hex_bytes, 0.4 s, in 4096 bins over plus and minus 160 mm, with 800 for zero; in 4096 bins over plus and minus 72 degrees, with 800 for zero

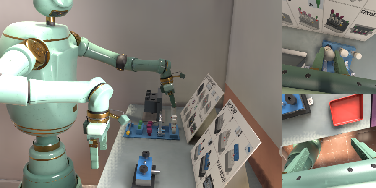R -124 449 824, 0 100 0, -8 0 -100, 110. L 184 479 1444, 31 95 -3, -9 0 -100, 24. Base. Camera 1404, 1 28 96, 100 -2 0

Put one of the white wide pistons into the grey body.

80080080080080080000082F5BB3D3800800800FFF800800800
